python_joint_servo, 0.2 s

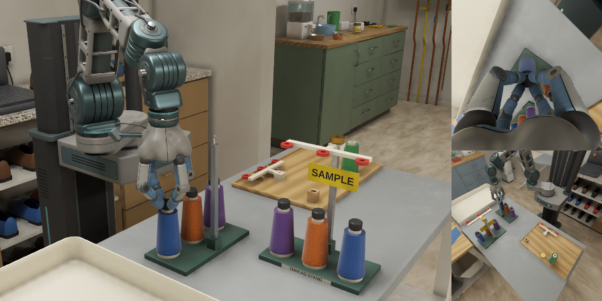R joints 66 -47 12 111 0 57 -97, 456 -270 947, 0 0 -100, 21 98 0, 17, tips 0 -17 156, 18 0 156, 0 20 157, -19 0 156. Torso joints 573. Base. Camera 1130 -1015 1398, -55 77 -33, 81 58 1
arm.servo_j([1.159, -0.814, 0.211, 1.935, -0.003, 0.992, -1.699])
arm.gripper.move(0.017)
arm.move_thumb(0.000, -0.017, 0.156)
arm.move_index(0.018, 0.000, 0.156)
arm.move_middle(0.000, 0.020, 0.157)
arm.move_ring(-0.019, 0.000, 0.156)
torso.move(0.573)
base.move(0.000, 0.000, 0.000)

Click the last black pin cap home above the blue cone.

arm.servo_j([1.155, -0.812, 0.209, 1.929, 0.000, 1.005, -1.701])
arm.gripper.move(0.000)
arm.move_thumb(0.000, 0.012, 0.138)
arm.move_index(-0.022, 0.000, 0.125)
arm.move_middle(0.000, -0.023, 0.124)
arm.move_ring(0.022, 0.000, 0.125)
